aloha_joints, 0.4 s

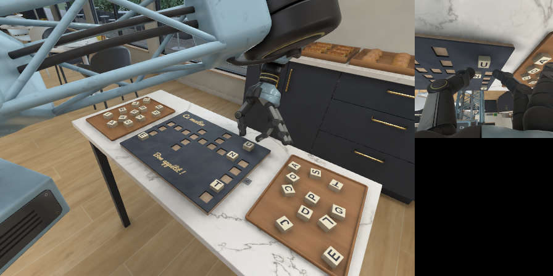R joints 55 75 60 71 124 -96 -68, 676 -338 76, -48 8 -87, -26 -97 5, 37, tips 0 -32 176, 30 123 159, 0 29 178, -30 123 159. Torso joints 547. Camera 58 -404 485, 76 29 -58, 36 -93 1
[0.955, 1.315, 1.050, 1.236, 2.156, -1.680, -1.193, 0.25, 0.000, -0.032, 0.176, 0.030, 0.123, 0.159, 0.000, 0.029, 0.178, -0.030, 0.123, 0.159, 0.547]

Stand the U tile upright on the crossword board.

[1.128, 1.223, 1.110, 1.544, 2.058, -1.340, -1.033, 0.25, 0.000, -0.033, 0.176, 0.030, 0.124, 0.157, 0.000, 0.029, 0.178, -0.030, 0.125, 0.157, 0.547]
